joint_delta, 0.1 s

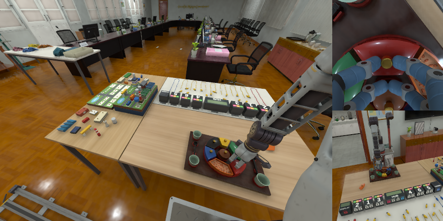R joints 13 35 138 0 7 -150, 584 -82 79, -1 0 -100, -72 69 0, 13, tips 18 -15 146, 18 14 147, -18 7 144, -18 -7 144. Torso joints 496. Base. Head 15 42. Camera 246 212 674, 71 19 -67, 26 -97 0

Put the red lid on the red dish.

R500498500499502500503t500499500i500501500m500502500r500498500 B500500500 E500500
